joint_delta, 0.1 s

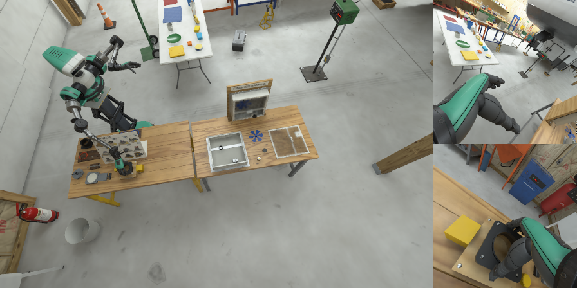R joints 81 54 -120 44 74 -42 81, 538 -629 81, 5 3 -100, 38 -92 -1, 96, tips 15 -16 122, 21 110 123, 4 109 124, -12 109 121, -28 102 103. L joints 123 51 -103 133 -127 115 5, 459 218 484, 89 0 -46, 5 -99 10, 96, tips 15 12 123, 21 -106 124, 4 -106 125, -13 -107 122, -28 -104 102. Torso joints 401. Base. Camera 1607 -1000 1757, -16 42 -89, 97 23 -7

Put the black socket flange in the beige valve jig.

R489492503488504505499499t499521505i500495502m500495501r500493502l500500500 L500501500500500500500500 B500500500
